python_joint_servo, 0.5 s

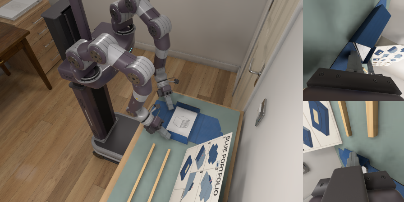R joints 8 59 33 105 -4 -70 88, 476 -228 42, 79 -3 -61, -61 2 -79, 0. L joints -23 53 50 86 -21 -61 -94, 429 -45 27, 55 -58 -60, 41 -44 80, 0. Torso joints 846. Base. Camera 623 -752 1012, -25 57 -79, 93 37 -2
right.servo_j([0.132, 1.037, 0.583, 1.840, -0.075, -1.226, 1.538])
right.gripper.move(0.000)
left.servo_j([-0.402, 0.930, 0.870, 1.495, -0.372, -1.071, -1.643])
left.gripper.move(0.000)
torso.move(0.846)
base.move(0.000, 0.000, 0.000)

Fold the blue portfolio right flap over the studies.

right.servo_j([0.164, 1.080, 0.584, 1.796, -0.102, -1.225, 1.527])
left.servo_j([-0.404, 0.939, 0.865, 1.486, -0.368, -1.057, -1.642])
